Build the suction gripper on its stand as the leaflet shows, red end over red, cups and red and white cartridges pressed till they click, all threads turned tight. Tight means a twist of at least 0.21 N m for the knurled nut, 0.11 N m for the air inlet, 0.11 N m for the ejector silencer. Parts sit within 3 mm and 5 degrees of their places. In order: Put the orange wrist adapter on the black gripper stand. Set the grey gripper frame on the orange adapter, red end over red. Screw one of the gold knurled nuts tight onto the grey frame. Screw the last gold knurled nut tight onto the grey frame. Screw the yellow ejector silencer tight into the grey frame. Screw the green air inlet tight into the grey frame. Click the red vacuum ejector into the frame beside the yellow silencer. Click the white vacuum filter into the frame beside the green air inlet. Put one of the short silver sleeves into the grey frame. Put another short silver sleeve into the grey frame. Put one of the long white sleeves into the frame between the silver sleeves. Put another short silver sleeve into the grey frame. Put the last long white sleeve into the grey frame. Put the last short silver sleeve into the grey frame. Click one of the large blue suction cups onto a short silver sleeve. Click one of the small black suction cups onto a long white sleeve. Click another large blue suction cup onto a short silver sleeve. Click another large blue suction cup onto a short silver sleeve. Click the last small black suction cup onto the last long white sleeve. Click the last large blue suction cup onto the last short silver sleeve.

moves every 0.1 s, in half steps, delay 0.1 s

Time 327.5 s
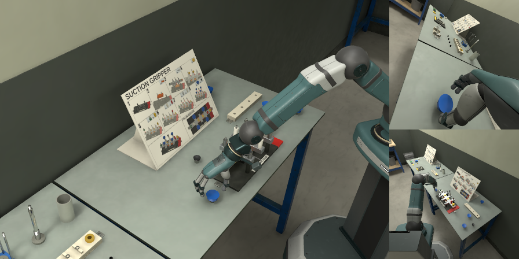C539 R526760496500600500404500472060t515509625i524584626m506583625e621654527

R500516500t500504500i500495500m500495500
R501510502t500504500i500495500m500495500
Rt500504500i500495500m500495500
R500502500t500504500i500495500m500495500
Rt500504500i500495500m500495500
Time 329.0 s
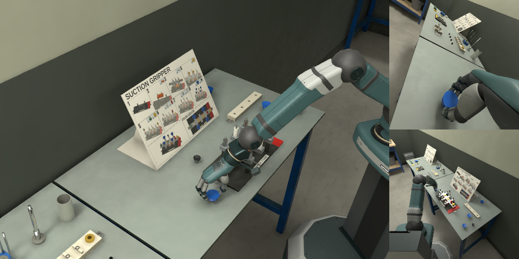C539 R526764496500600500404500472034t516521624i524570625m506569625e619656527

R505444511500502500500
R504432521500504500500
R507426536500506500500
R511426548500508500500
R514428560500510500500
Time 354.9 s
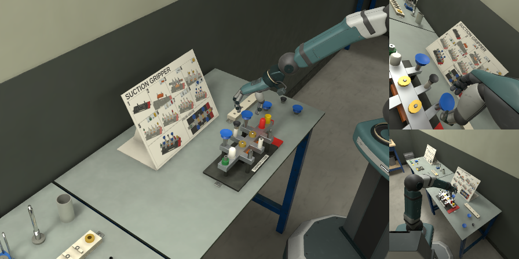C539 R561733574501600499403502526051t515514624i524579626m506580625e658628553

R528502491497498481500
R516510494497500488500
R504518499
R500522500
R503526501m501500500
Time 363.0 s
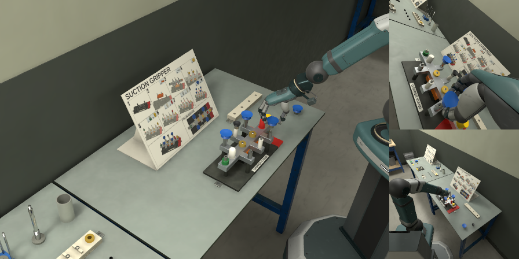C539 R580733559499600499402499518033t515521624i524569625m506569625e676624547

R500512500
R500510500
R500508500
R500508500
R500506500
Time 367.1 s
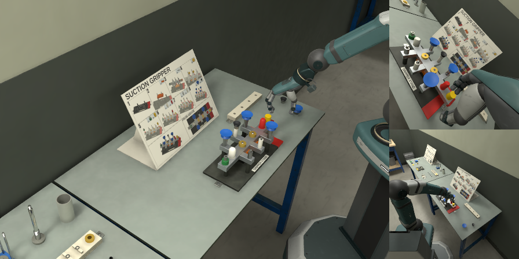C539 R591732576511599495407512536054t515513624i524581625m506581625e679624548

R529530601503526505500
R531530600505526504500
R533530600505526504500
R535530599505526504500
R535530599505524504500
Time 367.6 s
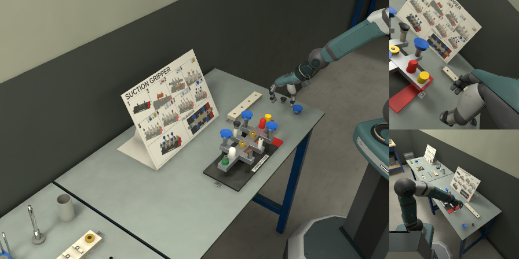C539 R598740602506600495419508558054t515513624i524581625m506581625e672625554

R532530599505524504500
R532530599505522504500
R532530599504522502500
R532530594504520502500
R528528589507518503500
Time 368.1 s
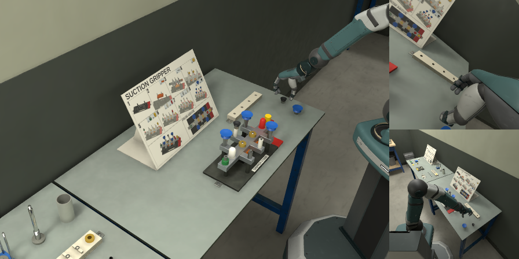C539 R605748627502600497433504575054t515513624i524581625m506581625e665628567

R524526575507514503500
R520526559504510502500
R514524539503506501500
R508520523503504501500
hold
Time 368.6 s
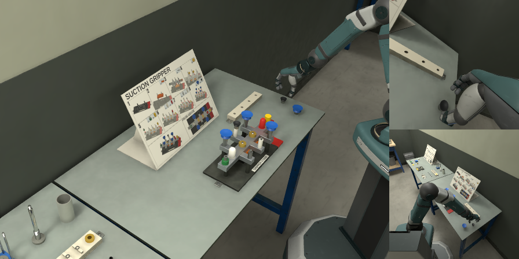C539 R610755644500600499443501582054t515513624i524581625m506581625e661633579

R504504502
hold
hold
R500512500t500505500i500495500m500495500
R500526500
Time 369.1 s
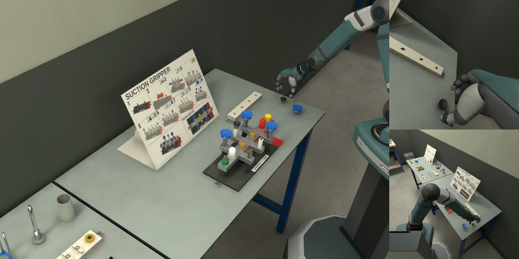C539 R611757646500600500443500582054t515513624i524581625m506581625e660634580

R498534501t500505500i500495500m500495500
R500536500t500504500i500495500m500495500
R500532500t500504500i500495500m500495500
R500526500t500504500i500495500m500495500
R500518500t500504500i500495500m500495500
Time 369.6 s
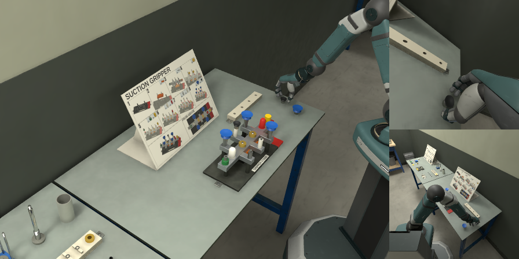C539 R611765646500600500443500582040t515519624i524574625m506573625e657638585

R500510500t500504500i500495500m500495500
Rt500504500i500495500m500495500
Rt500504500i500495500m500495500
Rt500504500i500495500m500495500
Rt500505500i500495500m500495500
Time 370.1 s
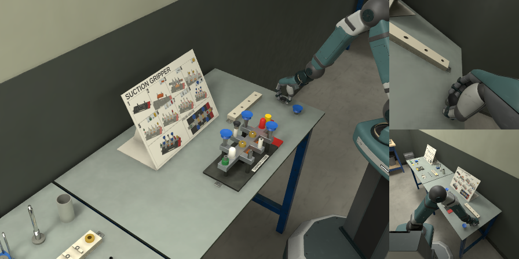C539 R611768646500600500443500582027t515524624i524566626m506566625e656640587

Rt500505500i500494500m500495500
Rt500505500i500494500m500495500
Rt500505500i500494500m500494500
Rt500502499i500499499m500499499
Rt500509497i499497498m500497497
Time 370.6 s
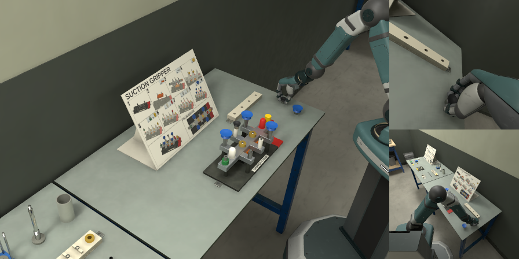C539 R611768646500600500443500582016t516529625i524559626m506560626e656640587

Rt501516495i499494497m500494496
R500498500t501519494i498491497m499491496
R498482494
R494466484500498500500i498492497
R488454467500492500500
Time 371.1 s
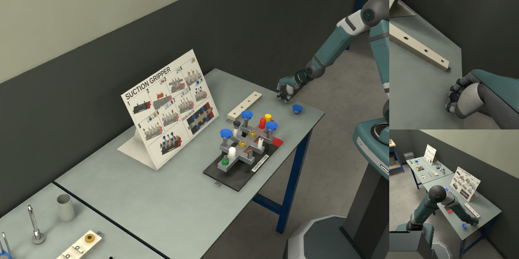C539 R610767645500600500443500582009t516534623i523558625m506558624e656639586

R480450448500488500500
R473448431500484500500
R469448422500482500500
R464450418500480500500
R462452415500478500500
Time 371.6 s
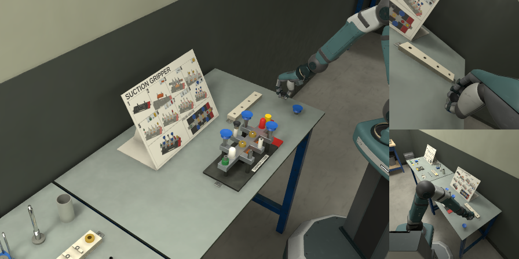C539 R605753631500600501434499575009t515534623i523558625m505557624e662630571

R460456411499476498500
R459460410500476500500
R456464409500474500500
R455468407500474500500
R454470406500474500500
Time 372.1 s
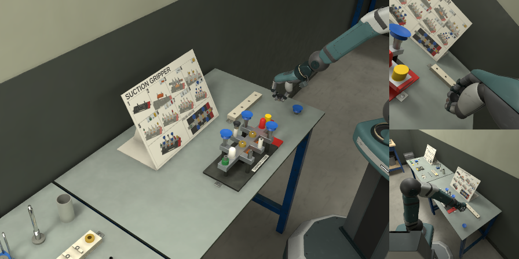C539 R595741608500600502419499558009t515534623i523558625m505557624e670625557

R453472404500472500500
R452474402500472500500
R453476401498474501500
R454478403498474501500
R455480400500472500500
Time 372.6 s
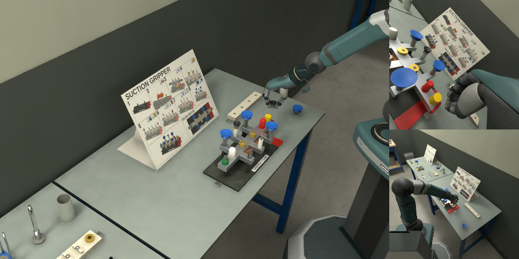C539 R584734584499600503407498536009t515534623i523558625m505557624e674624550

R457484396500472500500
R460488397498472501500
R466494398499474503500
R469500403499476503500
R475506416500478500500
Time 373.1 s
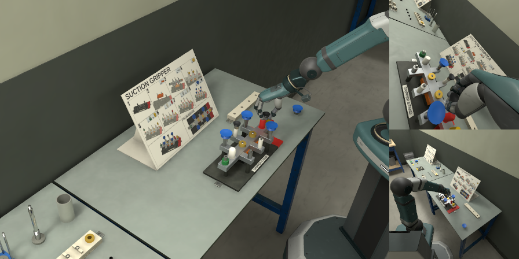C539 R574730559498600503401498511009t515534623i523558625m505557624e673624547

R481512431500484500500
R487518456498490501500
R493518476
R499512488
R499504496t500514496
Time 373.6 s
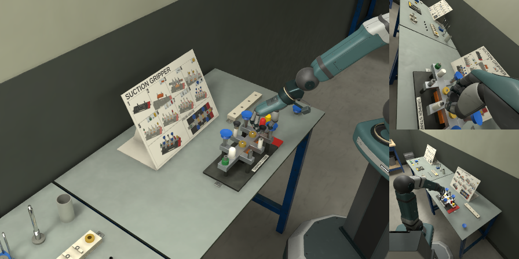C539 R569733545497600503400498498009t515534623i523558625m505557624e667625546

hold
hold
hold
hold
R502502499
R503506501
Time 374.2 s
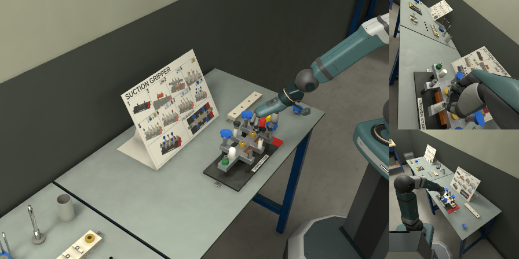C539 R569734544497600503400497498009t515534624i523558624m505558624e667625546

R504510499
R503512501
R500512500
R500512500
R502512499
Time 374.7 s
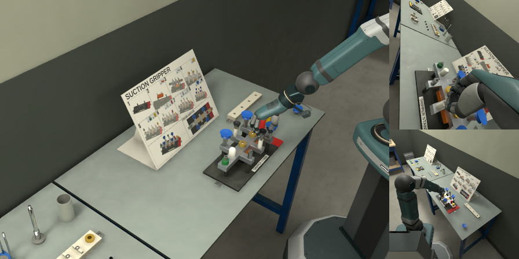C539 R570736544497600503400497498009t515534624i523558624m505558624e665626546

R500510500
R500510500
R500510500
R500510500
R500512500
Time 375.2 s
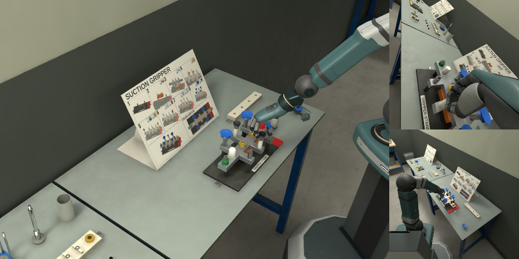C539 R570739544497600503400497498009t515534624i523558624m505558624e663626546

R500510500
Rt501514495m501495498
hold
hold
R500512500t503524490i498488496m499490496
R500516500t504533484i497483493m499485493
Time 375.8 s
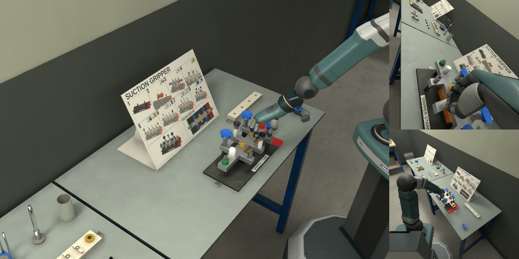C539 R570740544497600503400497498008t515534623i523557624m507558624e662626546

R500518500
R500518500t505533483i497482492m499484492
R502518499t505534483i497483493
R501520497
R501520497
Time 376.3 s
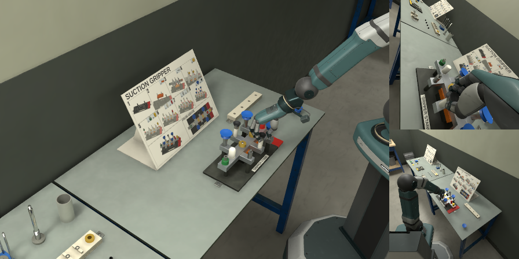C539 R570741545496600503400496498006t515535623i526555624m508557624e662626546

hold
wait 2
R501510497t502518494i497492497m498492497
R501500497t500501500i500499500m500499500
R501498497t500498500i500502500m500502500
Rt500496500i501504500m501504500
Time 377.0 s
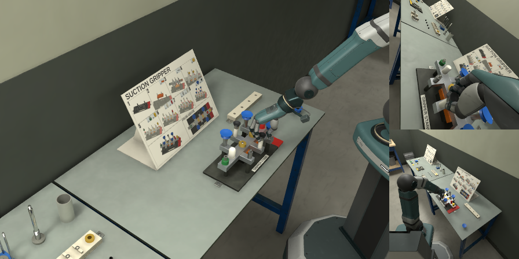C539 R570741544497600503400497498008t515534623i525556625m507558624e662626546

Rt500490500i501512500m501511500
Rt500483500i500518500m500518500
Rt500488500i499515500m499517500
Rt500494500i498508500m498508500
Rt500500501m499501501
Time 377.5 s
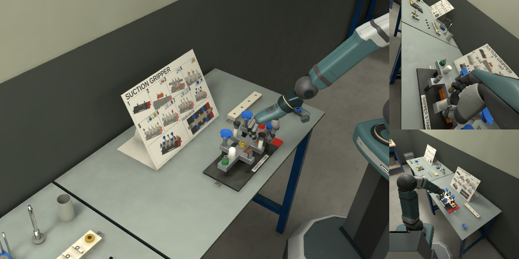C539 R570741544497600503400497498040t515519624i525573625m508575624e662626546

R500496500t500495501i499506501m499503501
R500480500t500486501i500515501m500513501
R502464503t500487500i500514500
R513458523500506500500
R522460548500512500500
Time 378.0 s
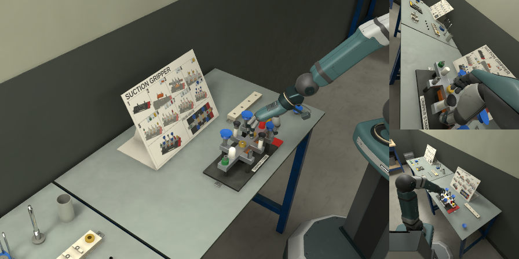C539 R570736544497600503400497498064t515508625i524587626m507586626e666625546

R535468570499518498500
R542478585499524498500
R545490593499526498500
R546496597499528498500
R545502600500528500500
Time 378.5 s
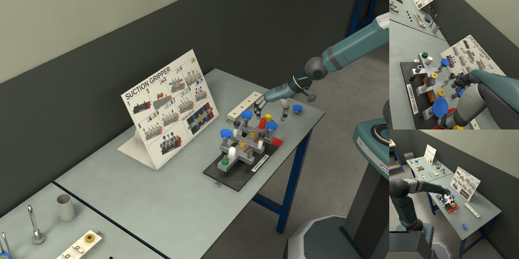C539 R579729562498600502401498517070t515505624i524590625m507589626e678624547

R545508600502528499500
R545512600501530497500
R545516600499530498500
R547520599500530500500
R551524598500530500500
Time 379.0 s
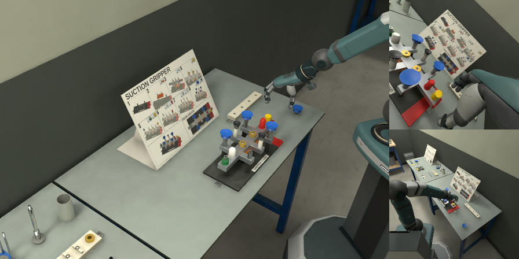C539 R591731587499600501410499543070t515505624i524590625m507589626e681624547

R555528593502530499500
R557532589502528499500
R564536585502528499500
R568542577499528498500
R568544570499526498500
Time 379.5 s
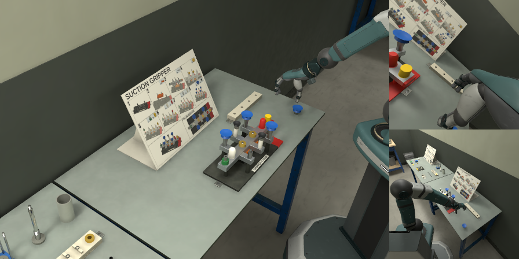C539 R605739610499600501425499566070t515505624i524590625m507589626e677624552

R567546564502524499500
R557542553502520499500
R546538539502516499500
R532530527502510499500
R520522516502506499500
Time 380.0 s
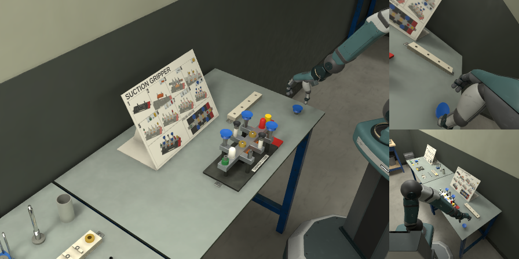C539 R619750624500600500440500580070t515505624i524590625m507589626e672626562

R510514508
R505506504
hold
hold
R500512500t500505500i500494500m500495500
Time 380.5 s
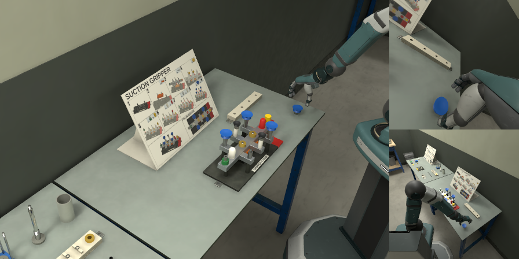C539 R622753626500600500442500581070t515505624i524590625m507589626e670627565

R500526500
R500534500t500505500i500494500m500495500
R500536500t500505500i500494500m500495500
R500532500t500504500i500495500m500495500
R500526500t500504500i500495500m500495500
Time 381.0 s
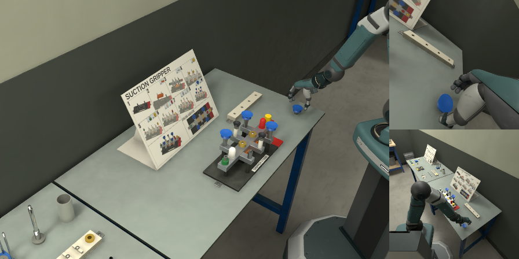C539 R622760626500600500442500581058t515510624i524583625m507584626e666629571

R500518500t500504500i500495500m500495500
R500510500t500504500i500495500m500494500
R500504500t500504500i500495500m500494500
Rt500504500i500495500m500494500
Rt500504500i500495500m500494500
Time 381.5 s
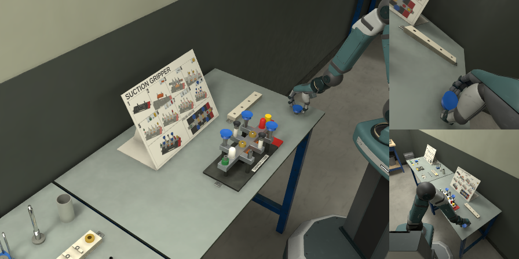C539 R622764626500600500442500581044t515516624i524575625m507575626e663631575

Rt500504500i500495500m500494500
Rt500501500i500495500m500494500
Rt500504500i500499500m500498499
Rt501513498i499496499m500496498
Rt502521496i499493498m499493497
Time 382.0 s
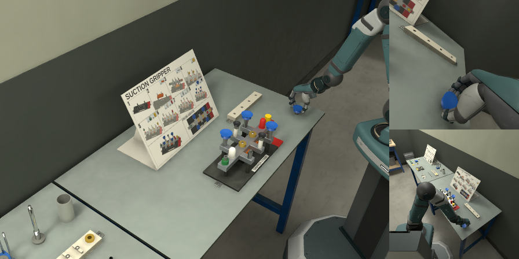C539 R622764626500600500442500581037t515517625i524569626m507569626e663631575

Rt502522495i499491498m499491497
Rt501522494i499488497m499488496
R499496498t501521495m500488496
R495482496500498500500i498488497
R489466491500496500500
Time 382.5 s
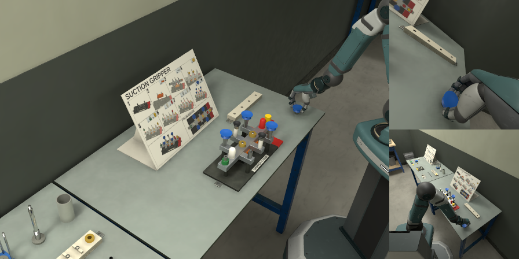C539 R622764626500600500442500581033t515521624i525570625m506569625e663631575

R476456475500490500500
R461452459500484500500
R447450449498480501500
R439448442498478501500
R436448437498476501500
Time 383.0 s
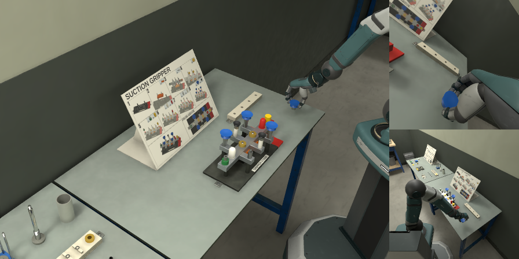C539 R614752618500600501433500574033t515521624i524569625m506569625e669627563

R437450431498474501500
R438454426498474501500
R441456422498474501500
R444460417498474501500
R448462415498474501500
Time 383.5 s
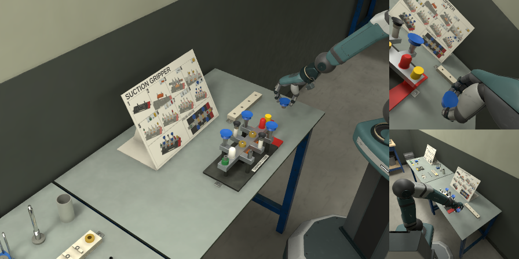C539 R598739600500600501417499556033t515521624i524569625m506569625e676624552

R450464411498474501500
R452466407498474501500
R456468405498472501500
R457472404498472501500
R454474403498474501500
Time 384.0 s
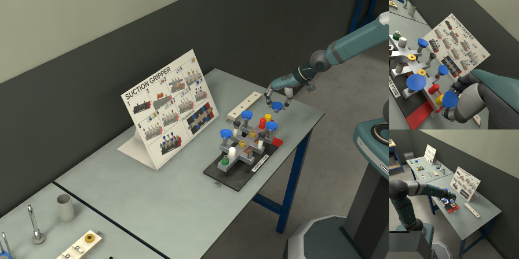C539 R586729578499600501406499534033t515521624i524569625m506569625e681624547

R453476404498474501500
R452480402498474501500
R450484404498476501500
R447490403498478501500
R444496405498478501500
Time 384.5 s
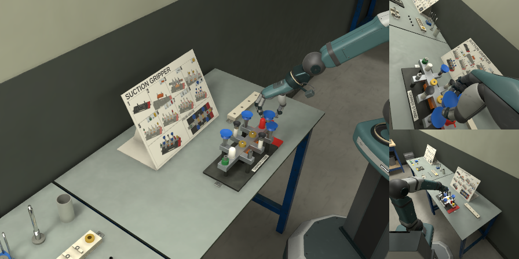C539 R574723554499600500401499511033t515521624i524569625m506569625e677624547

R447504410498480501500
R452514417498482501500
R461528435498488501500
R474538455498492501500
R486536476
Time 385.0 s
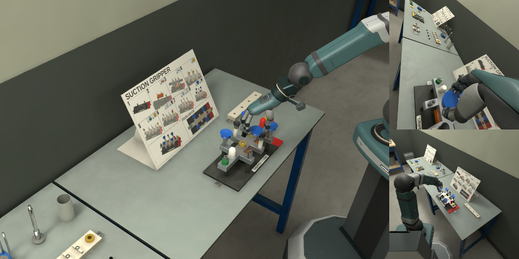C539 R561725534499600500400499494033t515521624i524569625m506569625e664626544

R495528489
R501516494
hold
hold
hold
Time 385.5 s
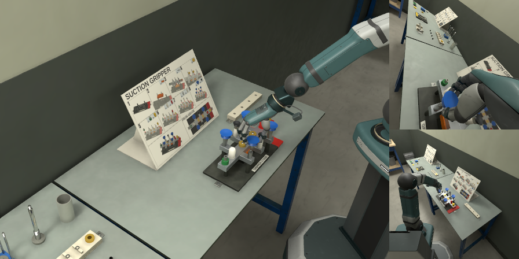C539 R559732530499600499400499492033t515521624i524569625m506569625e659627543

R498504501
R497510499
R497512499
R500512500
R501510502
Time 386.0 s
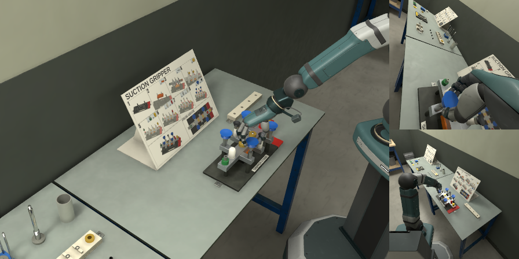C539 R559734530499600499400498492033t515521624i524569625m506569625e657628543

R500510500
R500508500
R500506500
R500504500
hold
